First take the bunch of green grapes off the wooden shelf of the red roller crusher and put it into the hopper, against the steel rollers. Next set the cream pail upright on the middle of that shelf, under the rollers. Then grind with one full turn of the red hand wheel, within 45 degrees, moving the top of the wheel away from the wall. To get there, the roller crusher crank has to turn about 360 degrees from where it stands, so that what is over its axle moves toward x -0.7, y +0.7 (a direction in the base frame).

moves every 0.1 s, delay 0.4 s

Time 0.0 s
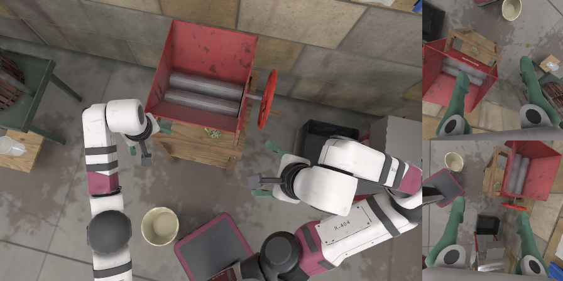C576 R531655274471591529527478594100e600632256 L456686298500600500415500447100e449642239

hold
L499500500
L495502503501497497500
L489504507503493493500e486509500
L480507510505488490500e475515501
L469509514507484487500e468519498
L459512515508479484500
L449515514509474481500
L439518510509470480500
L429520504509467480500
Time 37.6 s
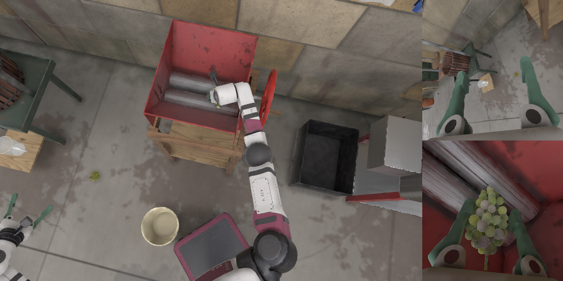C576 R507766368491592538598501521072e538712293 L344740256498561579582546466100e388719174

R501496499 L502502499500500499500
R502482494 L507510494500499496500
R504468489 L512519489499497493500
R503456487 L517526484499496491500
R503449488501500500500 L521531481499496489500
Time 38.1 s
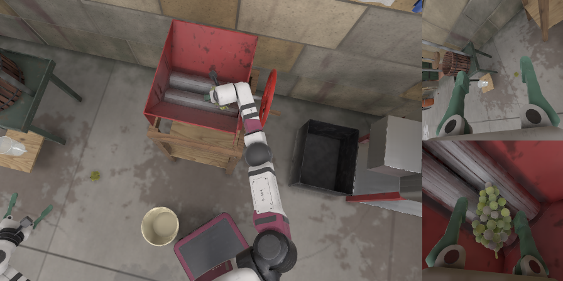C576 R507766368491592538598501521092e538712293 L344740257498561579582546466100e388719174

R502448491502500500500 L523533479499495488500
R505449494503500499500 L524534478499495488500
R515450497504501499500 L525534478499495488500
R528456499505502498500 L525532479499495488500
R540467500504502497500 L523527481499495489500
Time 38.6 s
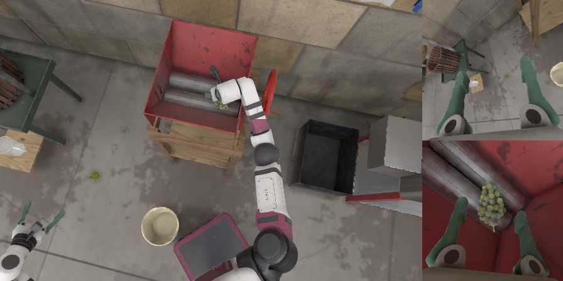C576 R508747363491591540598500521092e545713292 L352751250502563578590534471100e391727165

R547478500503503497500 L520522484498496491500
R551487500502504497500 L516517488498497493500
R553493500501504496500 L511512491499498495500
R553497499501505496500 L505506495500499498500
R553500498501505496500
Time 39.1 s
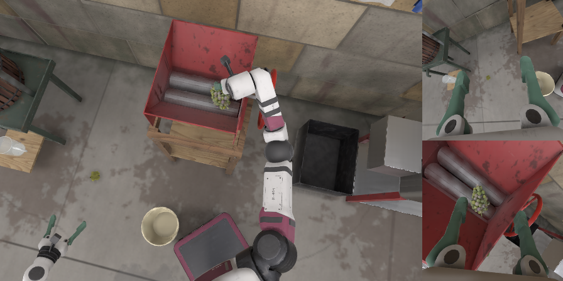C576 R520722361495588547598496518092e554704294 L365769239508562578597512481100e400737151

R554502497500505496500
R554503496500505495500
R554504495500506495500
R553505494500506495500
R553505494500506495500
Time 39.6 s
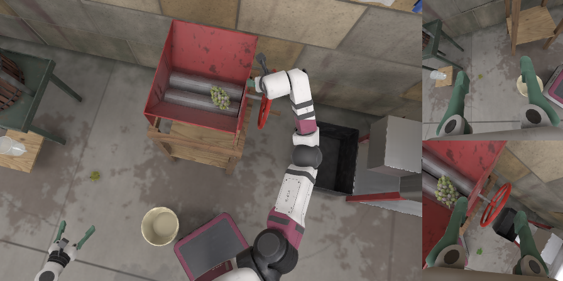C576 R549718361505587550599489510092e574699289 L370775235510563577599504484100e403739146

R553505493500506495500
R553505491499506495500
R551505491499506495500
R546504491500505496500
R540504491500505496500
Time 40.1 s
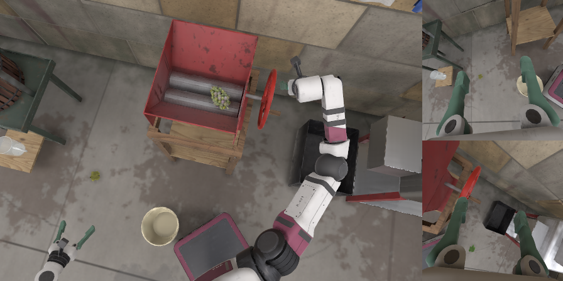C576 R579721359518586549598480499092e589694280 L370775235510563577599504484100e403739147

R531503493500504497500
R521502495500503498500
R510501498
R503500499
hold
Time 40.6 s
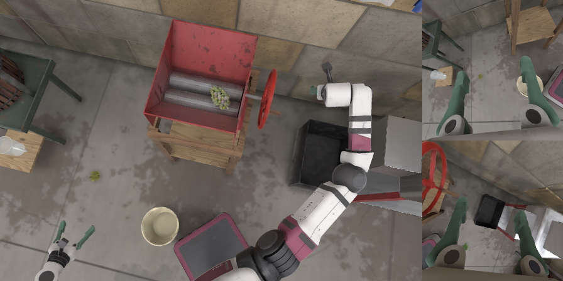C576 R606724355529584546595472489092e597689272 L370775235510563577599504484100e403739147

hold
hold
hold
R499501500
hold
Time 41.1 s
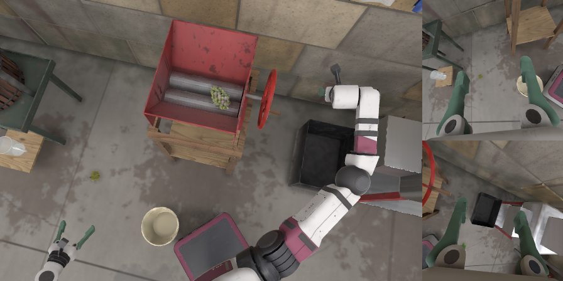C576 R612724354532583545595471487092e598688270 L370775235510563577599504484100e403739147

R500501500
hold
hold
hold
R500501500 L500502500
R500505500e500506500 L500506500e500506500
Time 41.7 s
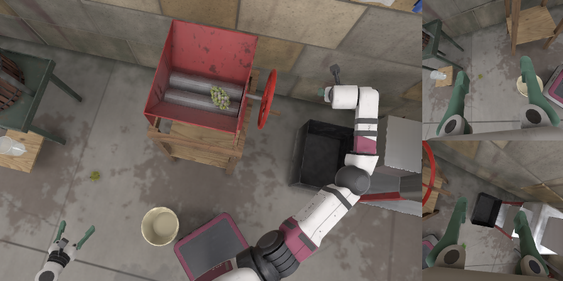C576 R612724354532583545595471487092e598688270 L370775235510563577599504484100e403739147

R500511500e500512500 L500511500e500512500
R500516500e500517500 L500516500e499517499
R500520500e500520500 L500520500e500520500
R500524500e501522499 L500524500e501522501
R500525500e501522499 L500525500e502522502
R500522500e500520500 L500522500e501521501
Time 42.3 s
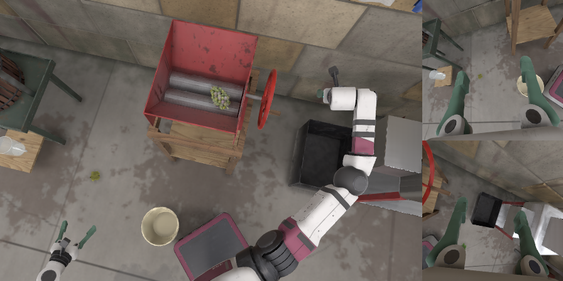C576 R612728354532583545595471487092e598691270 L370779235510563577599504484100e403742147

R500520500e500519500 L500520500e500519500
R500518499e500518500 L500518500e500518500
R500517499e500518500 L500517500e499518499
R500518500e500519500 L500518499e499519499
R500520500e500520500 L500520499e500520500
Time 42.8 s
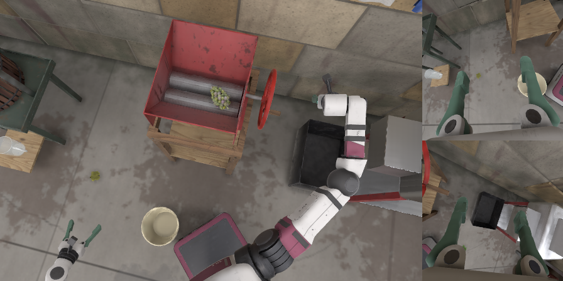C576 R612741354532583545595471487092e599703270 L370791235510563577599504484100e404754147

R500519500e500520500 L500520500e500520500
R500519500e500520500 L500520500e500520500
R500520500e500520500 L500520500e500520500
R500520500e500520500 L500520500e500520500
R500519500e500520500 L500519500e500520500
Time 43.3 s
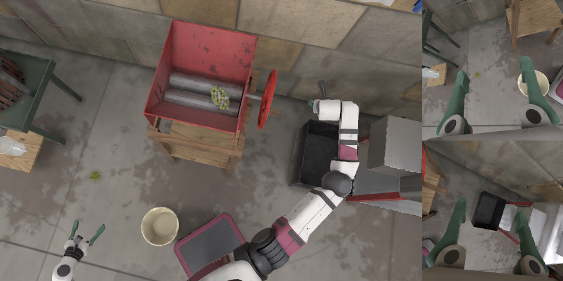C576 R612751354532583545595471487092e599713270 L370801235510563577599504484100e404764147

R500520500e500520500 L500520500e500520500
R500520500e500520500 L500520500e500520500
R500519500e500520500 L500519500e499519500
R500519500e500519500 L500519500e499519500
R500518500e500519500 L500518500e500519500
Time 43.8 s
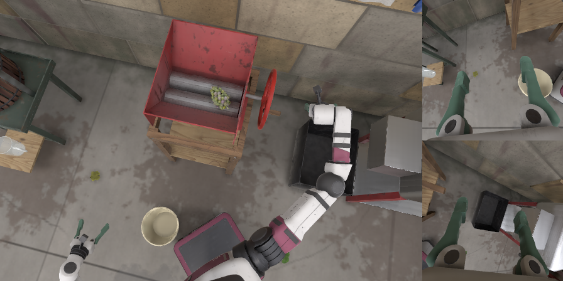C576 R612763354532583545595471487092e599725270 L370814235510563577599504484100e404776147

R500516499e500518500 L500516500e499518499
R500511499e500515500 L500511500e498515498
R500506500 L500506500
hold
hold
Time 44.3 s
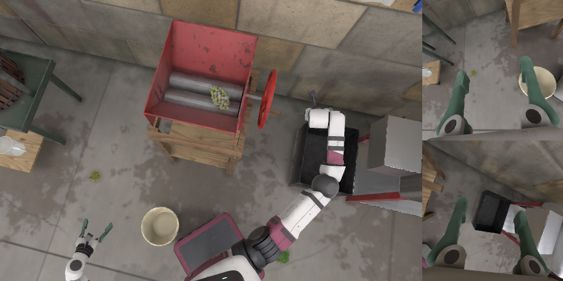C576 R612774354532583545595471487092e598736270 L370824235510563577599504484100e404787147

hold
hold
hold
R500501500 L500502500
R500505500e500505500 L500505500e500505500
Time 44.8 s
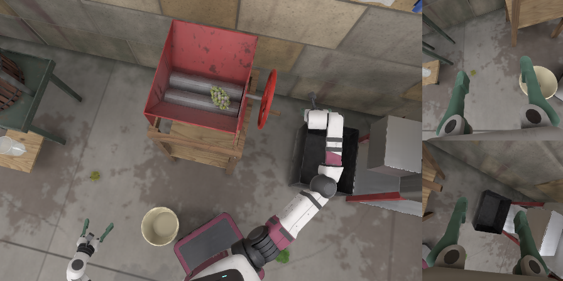C576 R612776354532583545595471487092e598740270 L370826235510563577599504484100e403791147

R500510500e500511500 L500510500e499511499
R500515500e500516500 L500515500e499516499
R500519500e500519500 L500520500e500519500
R500524500e501521500 L500524500e501522501
R500525500e501522499 L500525500e502522501
R500522500e500521500 L500522500e501520501
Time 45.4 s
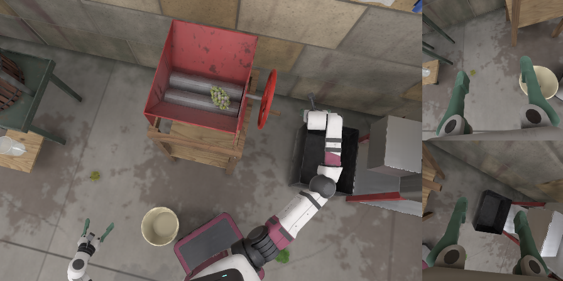C576 R612779354532584545595471487092e598742270 L370829235510563577599504484100e403793147

R500520500e500520500 L500519500e500519500
R500519500e500520500 L500519500e500519500
R500518500e500519500 L500519500e499519500
R500519500e500519500 L500520500e500519500
R500519499e500519500 L500519499e500519500
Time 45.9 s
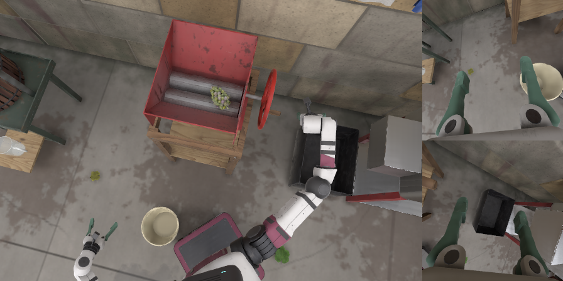C576 R612791354532583545595471487092e599754270 L370842235510563577599504484100e404805147

R500520499e500520500 L500519499e500519500
R500519500e500520500 L500519500e499519500
R500519500e500520500 L500519500e500520500
R500520500e500520500 L500520500e500520500
R500520500e500520500 L500520500e500520500
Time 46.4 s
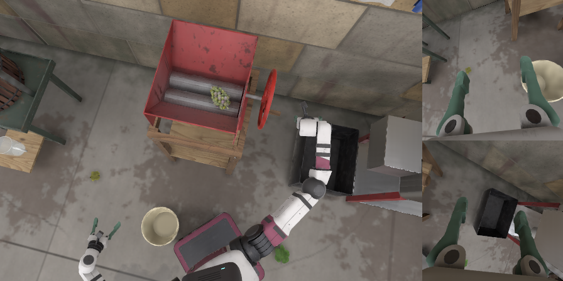C576 R612802354532583545595471487092e599764270 L370852235510563577599504484100e404816147

R500519500e500520500 L500519500e500520500
R500519500e500520500 L500519500e499520500
R500520500e500520500 L500520500e500520500
R500520500e500520500 L500520500e500520500
R500520500e500520500 L500520500e500520500
